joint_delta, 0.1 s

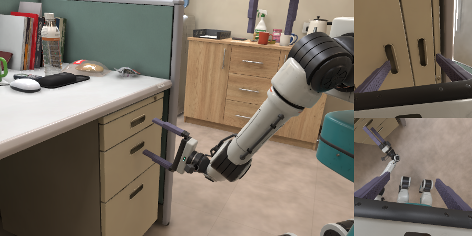R joints 129 -13 -94 43 -54 109 -119, 432 85 579, 0 0 -100, 0 -100 0, 128. L joints 24 17 -47 49 -80 -79 36, 597 409 174, 68 68 26, -18 -18 97, 128. Torso joints 115. Camera -418 703 619, 88 -34 -33, -34 -94 6

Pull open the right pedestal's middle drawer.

L508499501487501508506500
